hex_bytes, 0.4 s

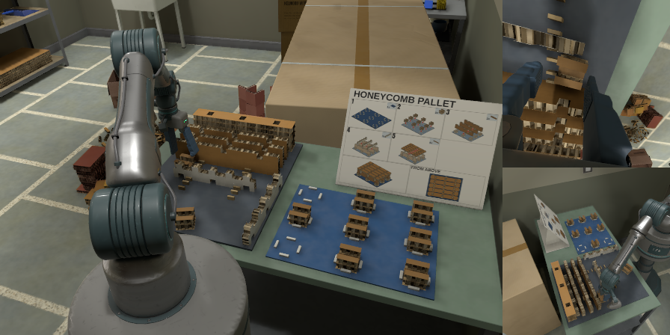R -303 793 1223, 0 100 0, -92 0 40, 68. Base. Camera 872, -3 58 81, 100 5 0

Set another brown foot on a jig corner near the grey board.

7F97F193D8008008003F6800800800
